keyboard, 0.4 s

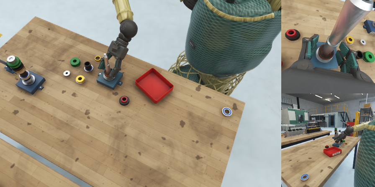R -158 878 626, -47 64 -60, -78 0 62, 64. Camera 966, 1 87 49, 100 -1 0

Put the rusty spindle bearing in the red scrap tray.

> x41
